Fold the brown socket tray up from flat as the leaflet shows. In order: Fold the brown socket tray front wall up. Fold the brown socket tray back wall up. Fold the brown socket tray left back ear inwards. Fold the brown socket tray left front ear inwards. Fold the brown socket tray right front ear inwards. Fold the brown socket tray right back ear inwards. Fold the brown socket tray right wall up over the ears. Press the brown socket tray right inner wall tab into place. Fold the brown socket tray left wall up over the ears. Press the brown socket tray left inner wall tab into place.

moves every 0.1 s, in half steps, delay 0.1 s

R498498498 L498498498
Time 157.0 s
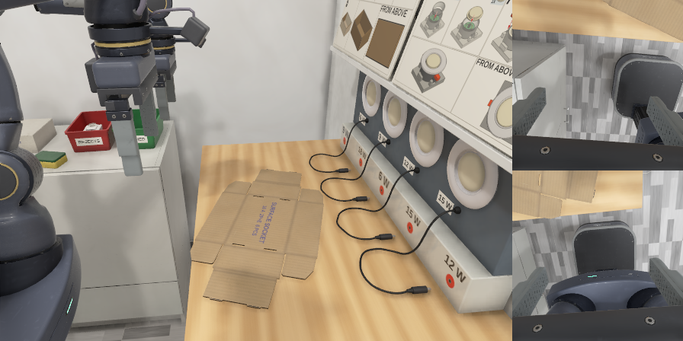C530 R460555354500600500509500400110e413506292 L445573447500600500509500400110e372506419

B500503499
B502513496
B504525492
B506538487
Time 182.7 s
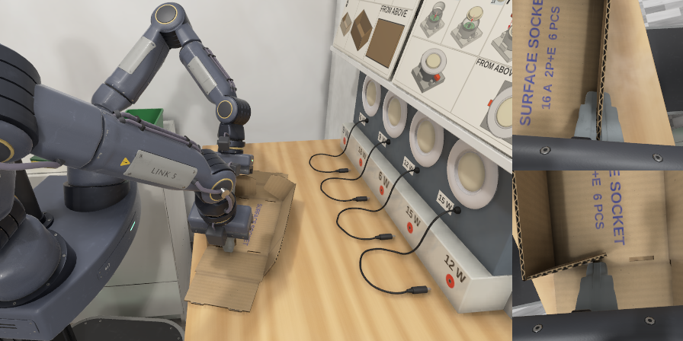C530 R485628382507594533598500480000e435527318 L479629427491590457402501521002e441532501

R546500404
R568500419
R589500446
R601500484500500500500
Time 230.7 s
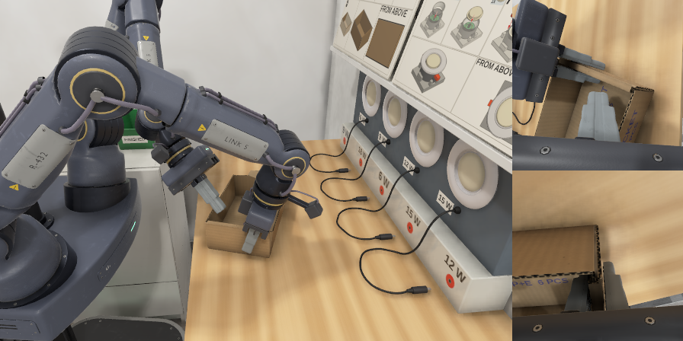C530 R493626387470595507478500402009e449529357 L480608399556574463420559496000e424509473

L513488548502506514500
L515492551504506515500e489510549
L516494555504506517500e499520561
L516496561505508519500e503524561
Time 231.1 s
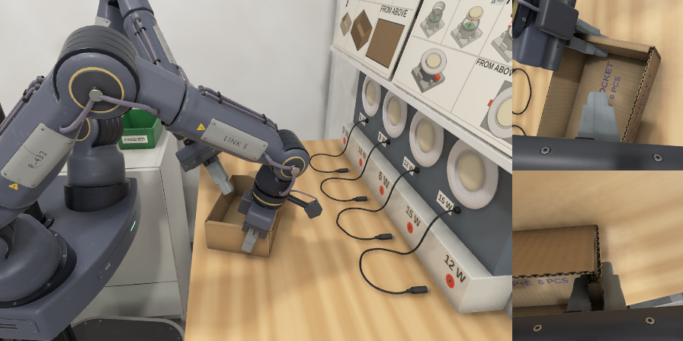C530 R493626387470595507478500402009e449529357 L484605411545581462413549501000e420510483

L515496565505508519500
L519498576505510523500
L526502589504510527500
R498504500 L527506593504512527500
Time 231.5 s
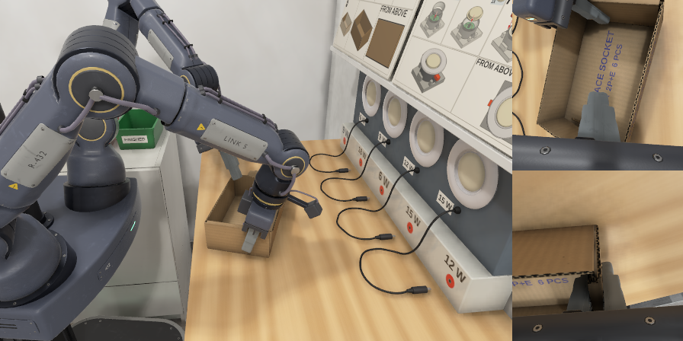C530 R493626387470595507478500402009e449529357 L488605424531587462407536507000e420516494

R498506500 L525512593506512527500
R498508500 L524528588506510529500
R498512500 L521546576506510529500
L512562544506510529500
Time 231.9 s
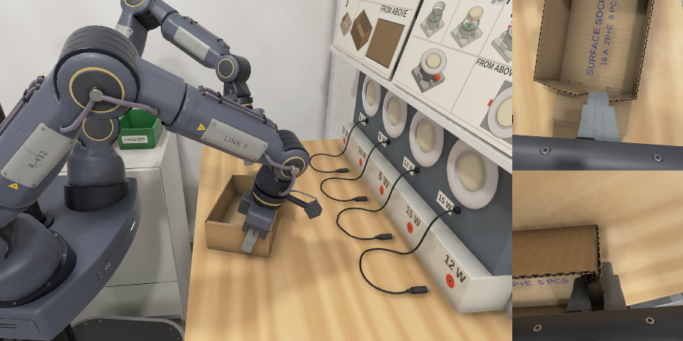C530 R493626387470595507478500402009e449529357 L494609443509593463402516515000e428524502

L499562504506510525500
L489542464506506515500
L484518441
L481502439
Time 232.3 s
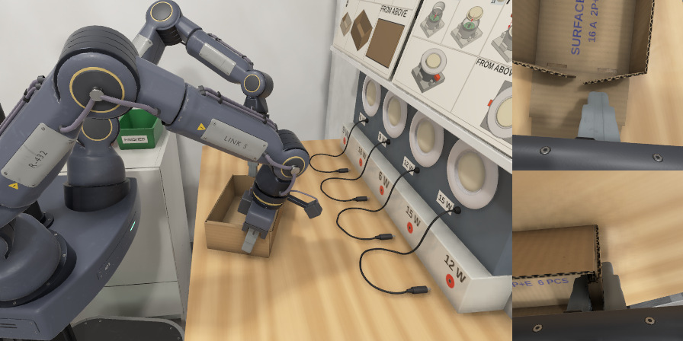C530 R493626387470595507478500402009e449529357 L494619442493594466402500521000e439531500

L479498447500500500500
L474498458
L470498469
L471500480
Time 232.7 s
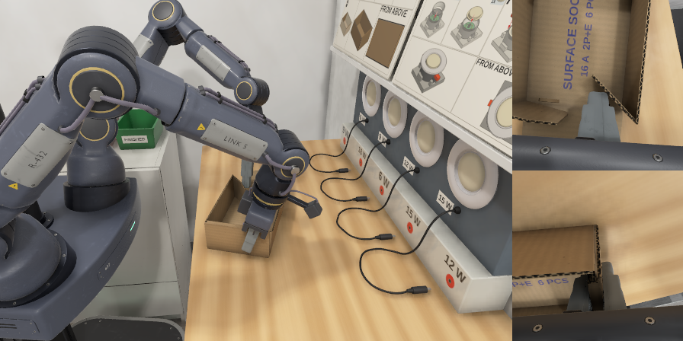C530 R493626387470595507478500402009e449529357 L489619433493594467402500521000e440529497

L476500486
R498512500 L483498493
L488498496
hold
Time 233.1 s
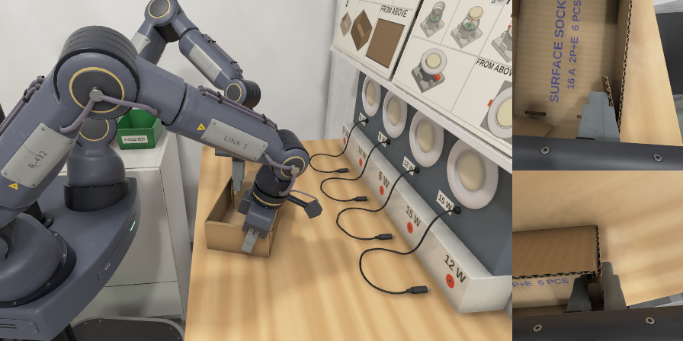C530 R493626387470595507479500402009e449529357 L485619430493594467402500521000e438527497

L502500500
L517500507
L534500519
L537498536
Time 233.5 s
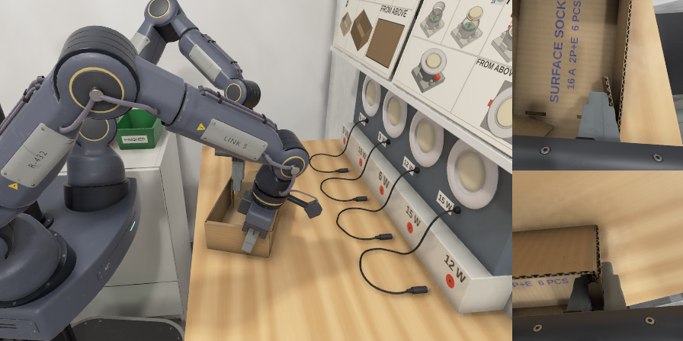C530 R493626387470595507479500402009e449529357 L487620431493594466402500521000e440529497

L535498551
L536498572508502497500
L538500584515502496540
L539502593519502497540
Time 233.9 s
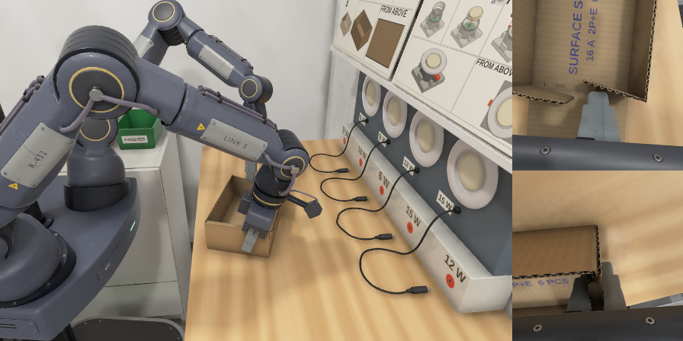C530 R493626387470595507478500402009e449529357 L495619444493595470403500522000e439530500

L535506594521502497540
L535510594521502497540
L532516589519502497540
L527528581519502497540
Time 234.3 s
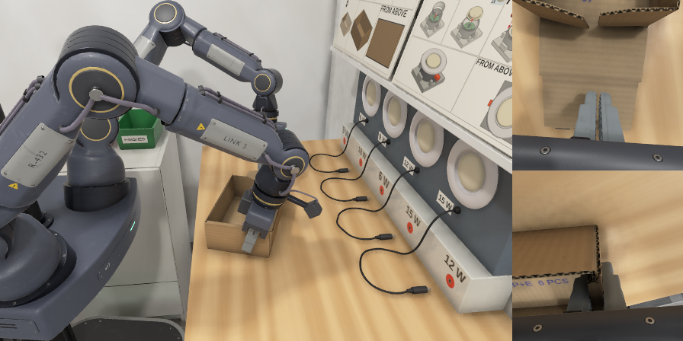C530 R493626387470595507478500402009e449529357 L503621463495598483403499524017e440532501

L523536568521502495540
L516538545521502495540
L507532523519502497540
L501520506512502498530
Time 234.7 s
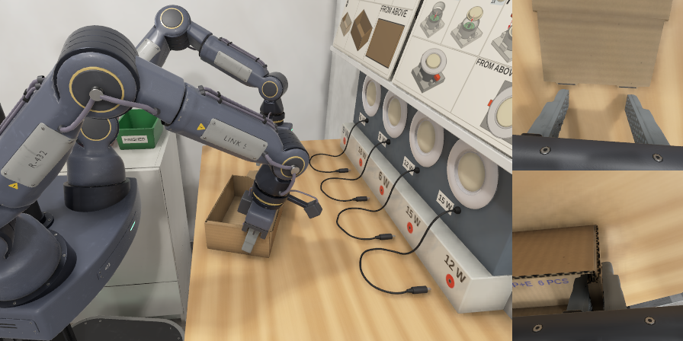C530 R493626387470595507478500402009e449529357 L508629476498600498403498525082e443534500

L500506500
hold
hold
L499500494
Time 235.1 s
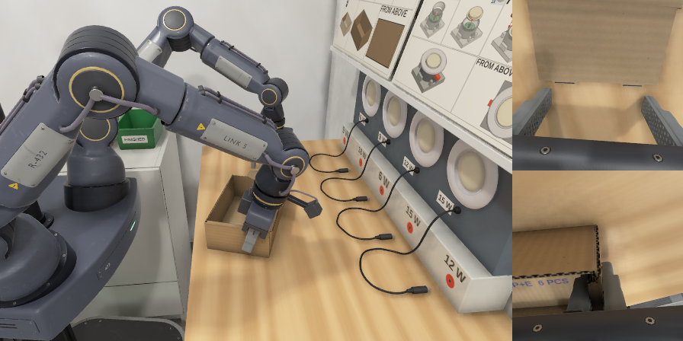C530 R493626387470595507478500402009e449529357 L508630477498600500403498525098e444534500

L497504490
L496504483
L495500481
L496500483500502500500
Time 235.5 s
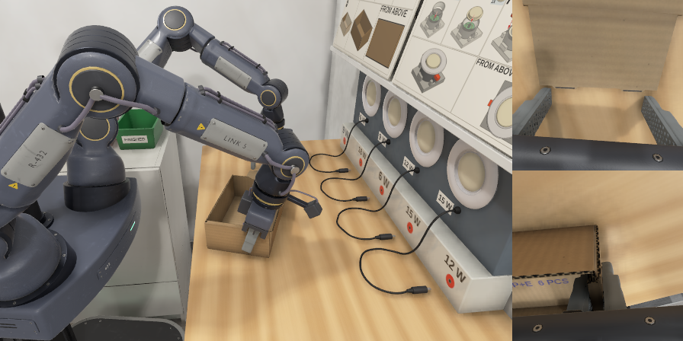C530 R493626387470595506478500402009e449529357 L507631474499600501403498525098e444534499

L497500492
L497498492499504496500
L497496492497504492500
L497492492495502489500
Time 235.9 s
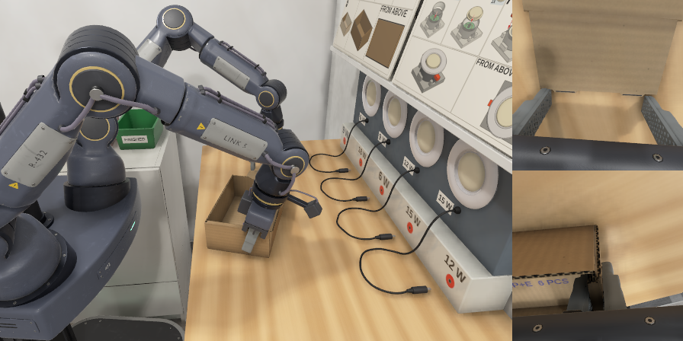C530 R493626387470595506478500402009e449529357 L507631474503600501403503525098e443533499

L497492490495500491500
L497494490497498493500
L495498489496498497500
L495498489498498500500
